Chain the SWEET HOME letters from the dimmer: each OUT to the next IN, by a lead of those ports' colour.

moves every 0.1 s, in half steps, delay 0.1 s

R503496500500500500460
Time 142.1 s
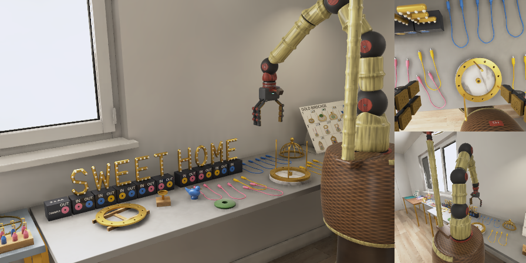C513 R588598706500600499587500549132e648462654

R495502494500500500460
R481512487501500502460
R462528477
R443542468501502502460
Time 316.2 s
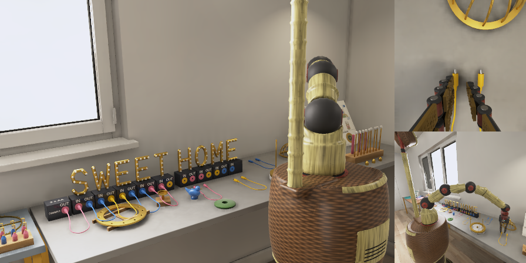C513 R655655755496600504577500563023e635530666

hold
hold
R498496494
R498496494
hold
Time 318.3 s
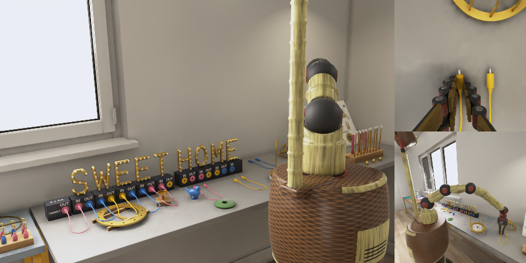C513 R654662752497600504581500559011e634532666

hold
hold
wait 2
R500486497
R500472497
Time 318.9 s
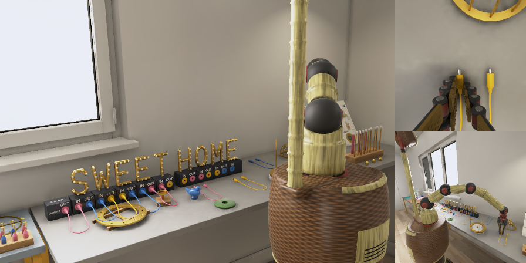C513 R654662752497600504581500559010e634532666

R500442500
R500416503
R499386518500502500500
R498372530
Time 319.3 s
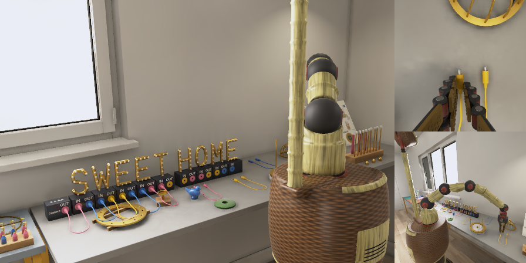C513 R654652753497600505581499559010e634526664

R497366548499504498500
R495366559500504500500
R493366563500506500500
R494364561
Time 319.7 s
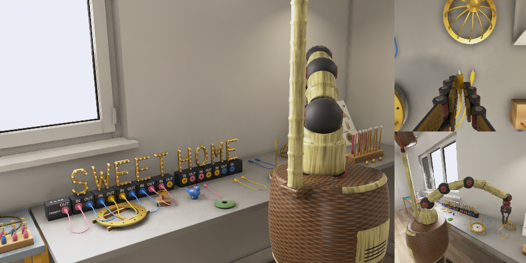C513 R654627762498600505582499557010e632519663

R495362549500504500500
R497364532500504500500
R495364509
R494364489
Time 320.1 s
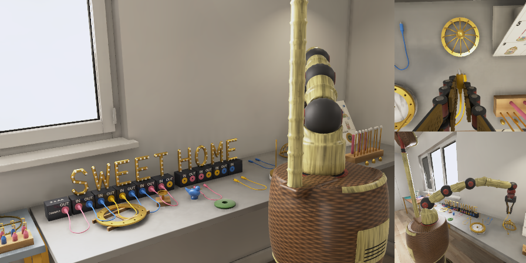C513 R653600773498600504584500554010e631522667

R490362475
R487362467
R478364462
R471366456
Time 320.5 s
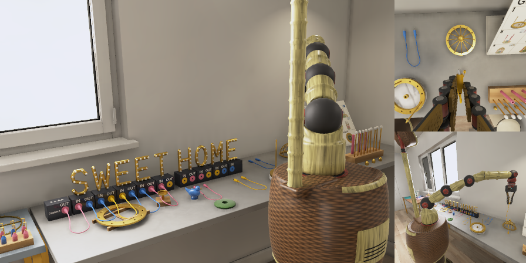C513 R651572770498600505584499554010e630514664

R459366451
R451368450
R441378450
R435394452
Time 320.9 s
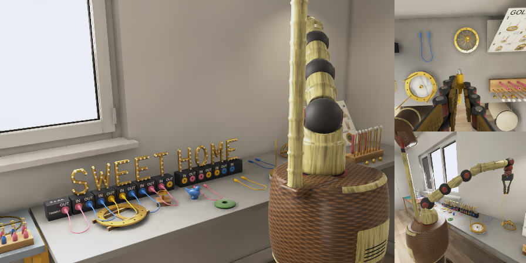C513 R644545762498600505584499554010e626502658

R427420461
R418444472
R408472483
R399488484
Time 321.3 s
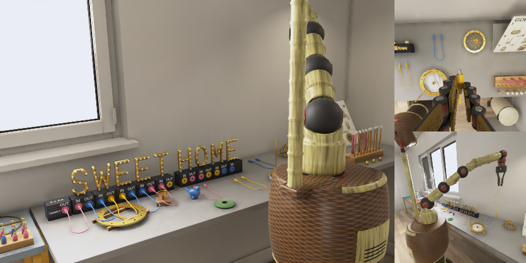C513 R630528755498600505584499554010e619494654

R389496467
R380494449501500502500
R376490432
R377492426
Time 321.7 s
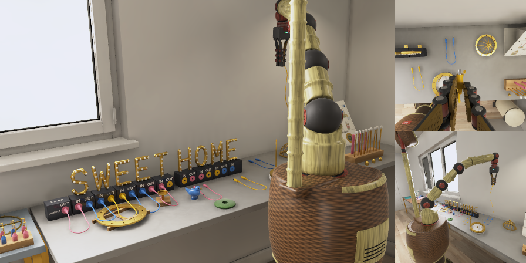C513 R608527750498600504584499554010e608483644

R376496429
R376500432
R376498432
R375496427
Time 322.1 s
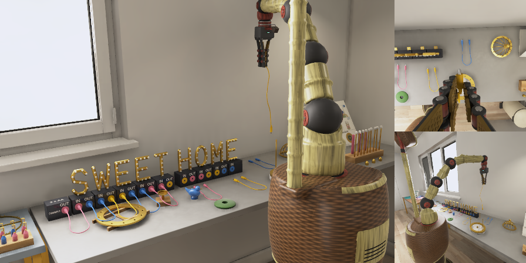C513 R582527735498600505584499554010e599472629

R376494424
R377494426
R376494429
R375496430
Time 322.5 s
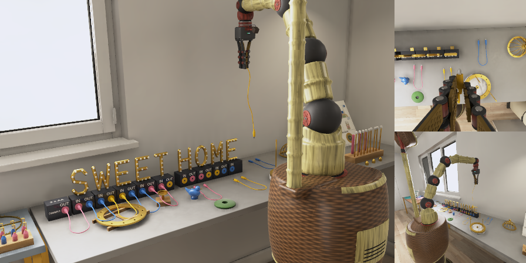C513 R557527721498600505584499554010e591466618

R376498429
R376498429500500503500
R378498427
R379498429
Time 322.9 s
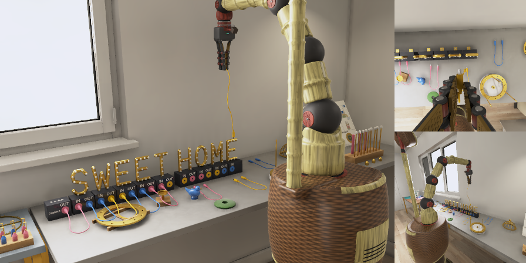C513 R531527707498600505584499554010e583465612

R386498434
R395502440
R406516447
R416534451
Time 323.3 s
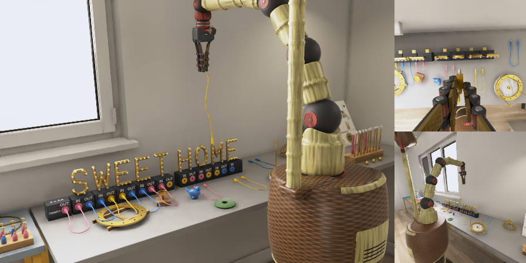C513 R507527693498600505584499554010e574466608

R426560456
R437582461
R447608468
R456622473
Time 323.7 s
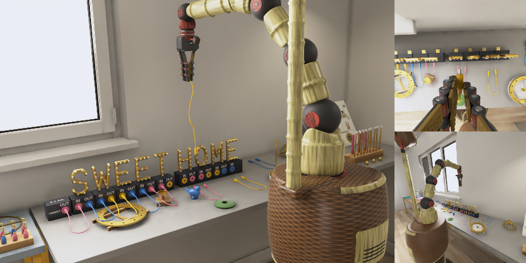C513 R491539684498600505584499554010e567468607

R468630479
R479630486
R490630490
R497628492
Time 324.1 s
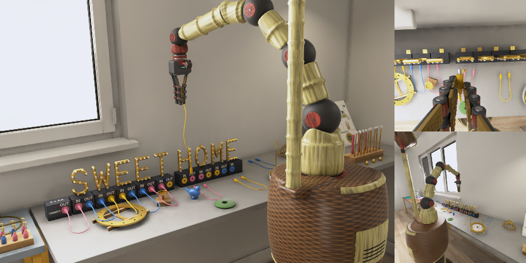C513 R483565679498600504584499554010e561473608

R494616482
R487604467
R476592446
R470586432
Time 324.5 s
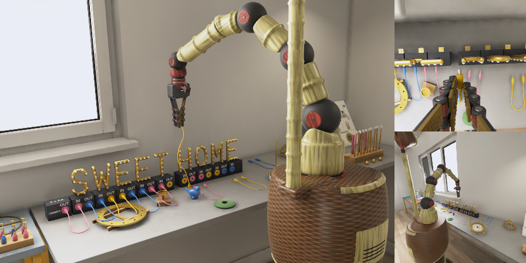C513 R480590676498600504584499554010e555479610

R469582428
R474584434
R484594449
R495604464
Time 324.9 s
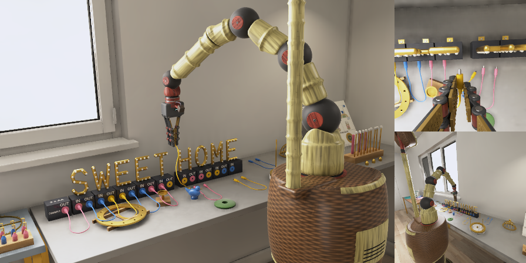C513 R474608662498600505584499554010e548483607

R507610477
R514610489
R516610498
R514610502
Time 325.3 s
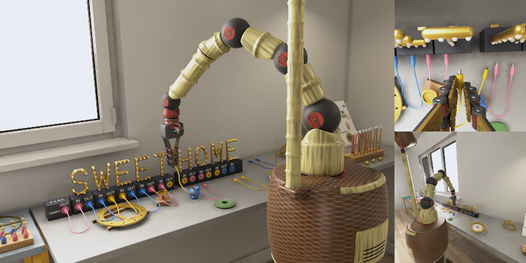C513 R473630657498600504584499554010e541493610

R503596510
R493578518
R488550524500498503500
R490530523
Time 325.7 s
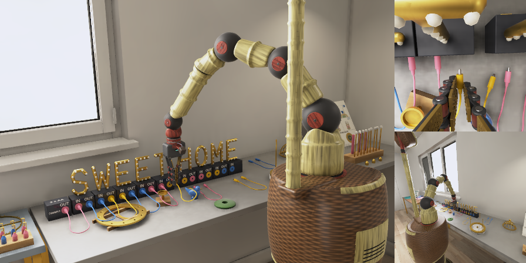C513 R473651659498600504585499553010e534505616

R494510515
hold
hold
hold
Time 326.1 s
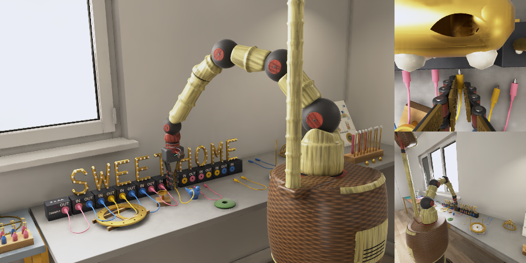C513 R472656662497600504584500554010e532510618

hold
Re483504511
hold
hold
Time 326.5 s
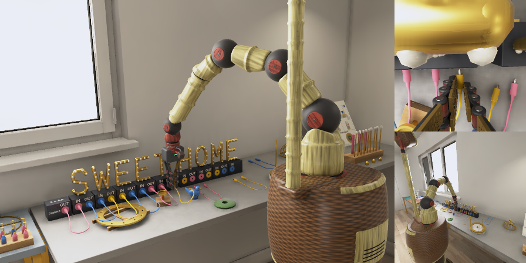C513 R472655662497600504584500554010e532509618

hold
hold
R502494503
R503492508
R500492510499500498500
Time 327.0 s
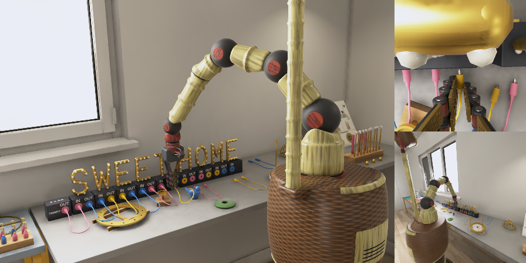C513 R472655662497600504584500554010e532509619

R496494511
R493496511
R495494509
R494492512
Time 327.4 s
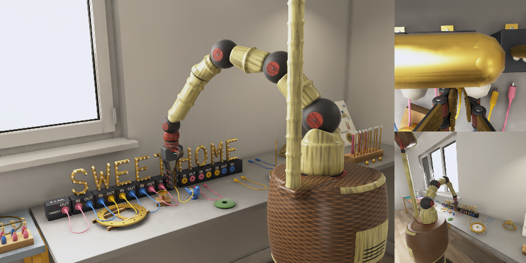C513 R471655664498600503584500554011e531510620

R489492516
R487490520
R486490521
R486490521
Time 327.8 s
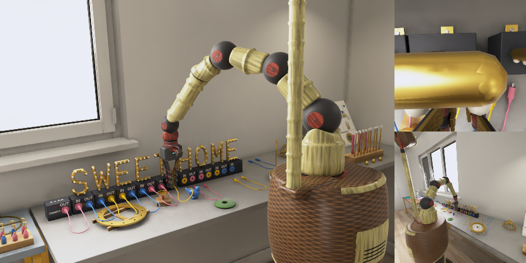C513 R470655664500600502584499554010e531512621

hold
R494492512
R499494506
R503494500
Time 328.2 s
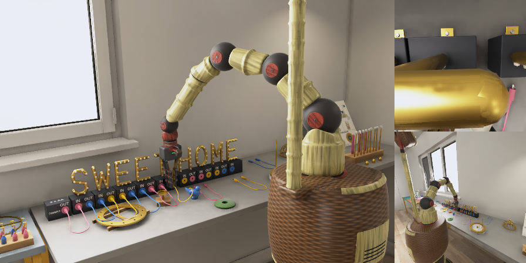C513 R470655665500600501584500554010e531512621

R505494496
hold
R506494498
R506494498
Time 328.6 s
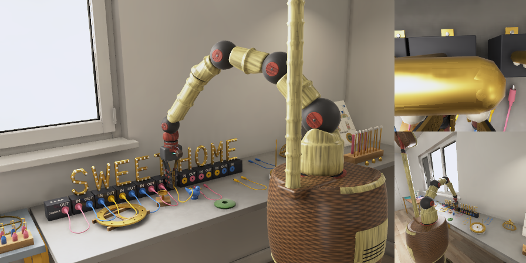C513 R470655665498600503584500554010e531511620

hold
R503496498
hold
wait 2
R502496499
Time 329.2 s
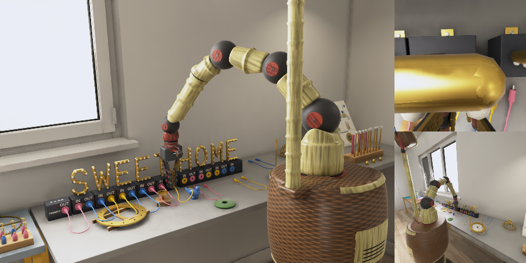C513 R470655665498600504584500554010e531511620

hold
hold
hold
R502496499500500500510
R502496499500500500507
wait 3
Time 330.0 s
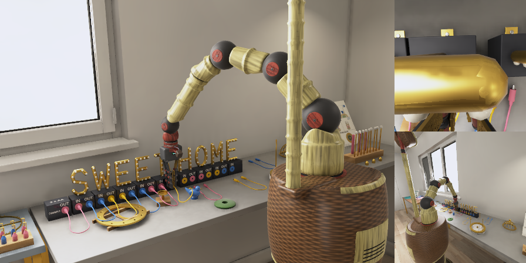C513 R470655665498600504584499554013e531511620

hold
R504496499
R509496493501500502500
R515496481
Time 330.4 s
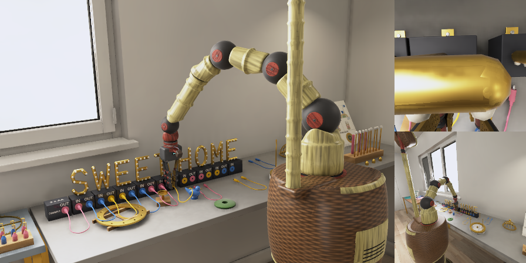C513 R470655665498600503584499554018e531511620

R514496479501500502500
R509496488
hold
R501498502500500500483
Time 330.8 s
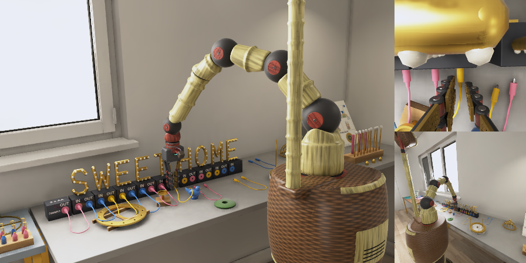C513 R472655662497600504584500554018e532509618

hold
hold
hold
hold
hold
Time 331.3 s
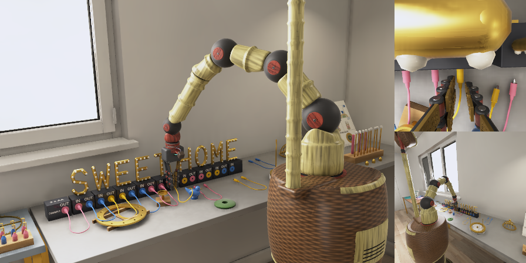C513 R472655662498600504584500554017e532509618

hold
hold
hold
hold
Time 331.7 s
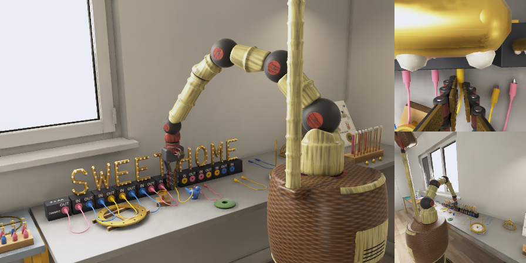C513 R472655662498600504584500554009e532509618

hold
hold
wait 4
R506496501
R507496502
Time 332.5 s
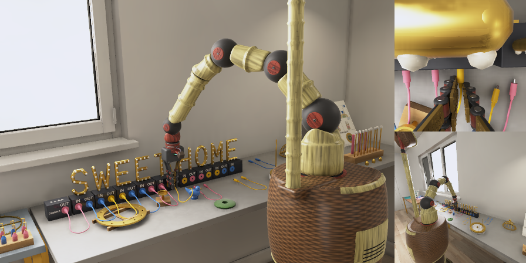C513 R472655662498600504584500554008e532509618

hold
R507496502
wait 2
R502494506
R499492511
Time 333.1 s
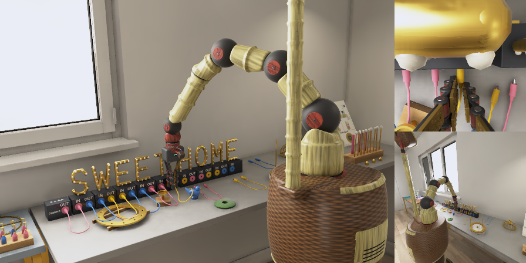C513 R472655662497600504583500555008e532509619

R494490515
R490488520
R487488523
R484486528
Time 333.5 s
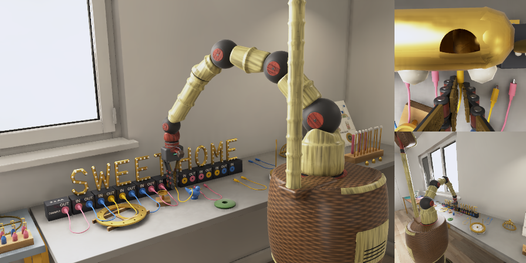C513 R471655662499600502584500555008e532510620

R480484530
R480482530
R480482530
R482484529
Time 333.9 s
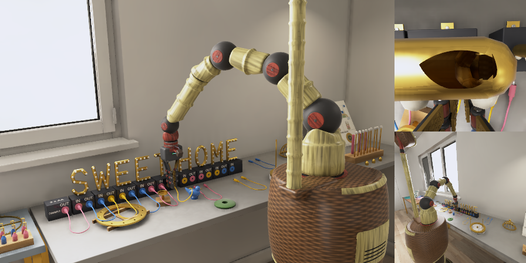C513 R471655663500600500584499555008e531512621

R490488520
R497492510
R504494502
R509494498505502504514
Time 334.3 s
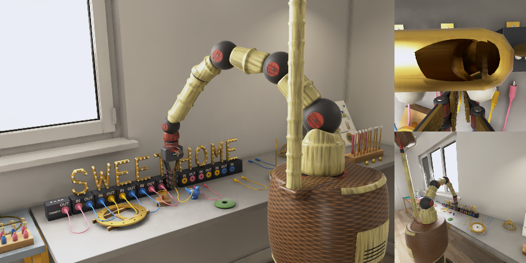C513 R471655663498600502584500555008e531511620

R509494498
hold
hold
hold
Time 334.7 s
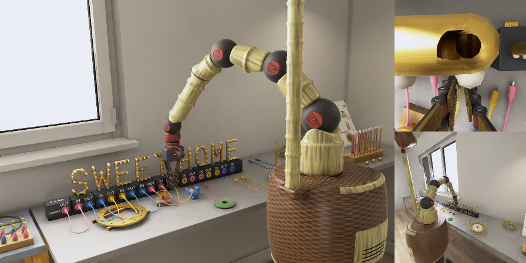C513 R472655663497600504584500554017e532509619

hold
hold
hold
hold
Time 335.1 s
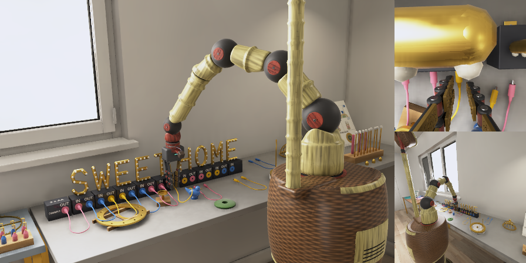C513 R472655663498600504584500554022e532509619

hold
R506478495
R512460493500502500500
R525448493494510499500
R543456497489522496500
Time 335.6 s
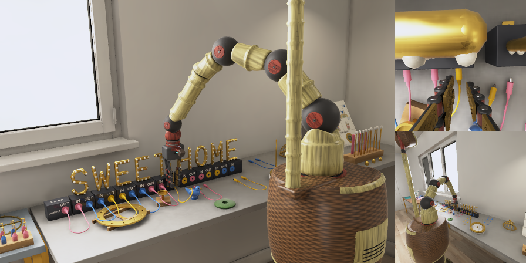C513 R472652662497600504584500554022e534506618

R554472504482536493500
R558488506477544493500
R559502507473548491500
R556508507475546491500
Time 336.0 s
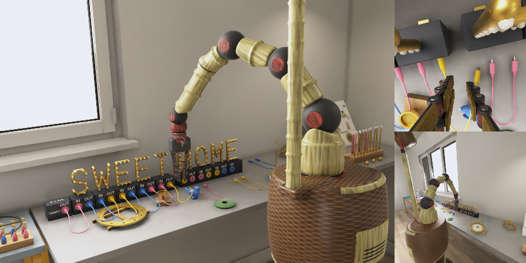C513 R482646662501600493594501534022e539502621

R541520504485530494500
R524528502
R509520498
R503506500
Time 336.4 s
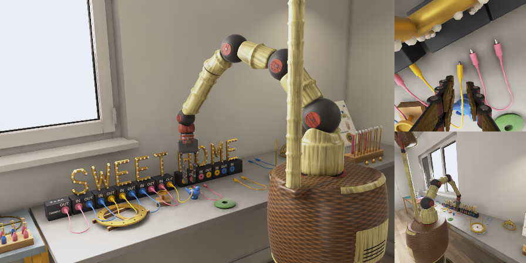C513 R490650664502598481599500512022e541506627

hold
R504496499
R503498498
R502506499498500501500
